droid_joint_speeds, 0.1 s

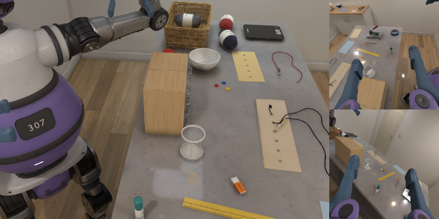R joints 45 24 -7 124 -85 73 -19, 417 -94 422, 19 98 -7, 97 -18 14, 100. L joints -34 80 111 136 -57 86 33, 258 326 482, 79 -42 -45, -41 -90 13, 100. Torso joints 310. Camera 961 -136 836, -58 49 -65, 64 77 1

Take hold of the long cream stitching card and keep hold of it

[-0.02, 0.00, 0.00, 0.00, 0.00, 0.00, -0.01, 0.00, 0.55, 0.02, -0.78, -0.14, -0.16, -0.06, 0.10, 0.00, 0.004]
